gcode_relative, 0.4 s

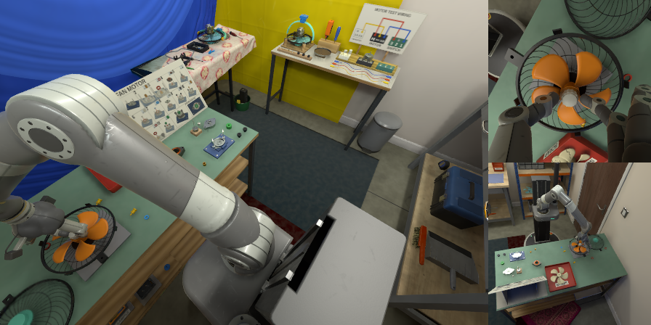R 550 325 127, 0 0 -100, 78 62 0, 38, tips 0 -32 176, 30 118 163, 0 30 178, -30 123 159. Base. Camera -14 100 778, 37 -46 -81, -78 -63 0

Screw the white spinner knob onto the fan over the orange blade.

G91 G1 X0.1 Y-0.2 Z-0.3 A-0.1 B-0.1 C44.8 S37.7
M100 (index) 0.0 -0.2 1.3
